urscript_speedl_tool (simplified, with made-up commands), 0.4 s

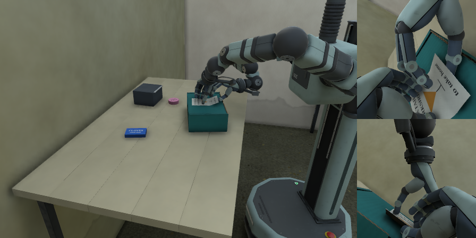R 148 425 1032, -70 64 -33, -68 -74 1, 20, tips 13 23 103, 17 56 105, 3 55 105, -11 56 102. L 94 432 1030, -23 97 -1, 13 2 -99, 37, tips 13 -14 104, 18 -64 105, 3 -65 105, -10 -65 102. Base. Camera 525, -1 45 89, 100 2 0

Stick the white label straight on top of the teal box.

right: speedl(in_tool([0.001, -0.003, -0.006, -0.01, 0.02, -0.01]), a=5)
right: rq_move(173)
right: set_thumb([0.001, 0.000, 0.003])
right: set_index([0.000, 0.000, 0.000])
right: set_middle([0.000, 0.000, 0.000])
right: set_ring([0.000, 0.000, 0.000])
left: speedl(in_tool([0.000, 0.000, 0.000, 0.00, 0.00, 0.00]), a=5)
left: rq_move(132)
left: set_thumb([0.000, 0.000, 0.000])
left: set_index([0.001, -0.005, 0.003])
left: set_middle([0.000, 0.000, 0.000])
left: set_ring([0.000, 0.000, 0.000])
set_base([0.000, 0.000, 0.000])
